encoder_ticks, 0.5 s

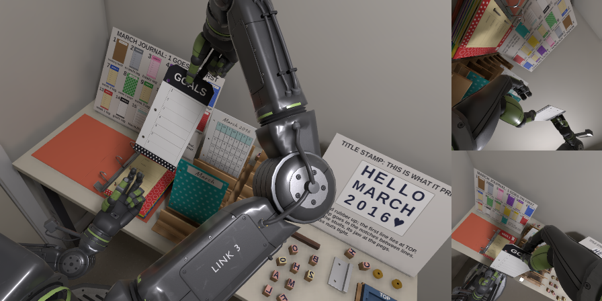R joints 107 26 -70 76 95 -103 58, 500 -91 442, -40 22 -89, 92 3 -40, 0, tips 15 41 123, 23 51 126, 6 52 125, -10 42 56, -22 41 51. L joints -1 8 -64 101 68 60 89, 359 -32 204, 50 -16 85, -86 -5 50, 31, tips 15 -24 124, 24 -70 126, 6 -70 125, -10 -40 66, -21 -39 59. Torso joints 461. Base. Camera 62 -296 824, 62 13 -77, 42 -89 19
3269,2348,1253,2909,3127,874,2706,0,15,41,123,23,51,126,6,52,125,-10,42,56,-22,41,51,2035,2138,1316,3193,2827,2728,3066,31,15,-24,124,24,-70,126,6,-70,125,-10,-40,66,-21,-39,59,461,0,0,2048

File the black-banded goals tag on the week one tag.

3225,2294,1247,2947,3144,911,2805,0,20,74,105,18,31,115,4,36,115,-10,41,57,-21,41,51,2034,2138,1317,3197,2829,2726,3062,32,15,-24,125,24,-70,126,6,-70,125,-10,-40,66,-21,-39,59,460,0,0,2048
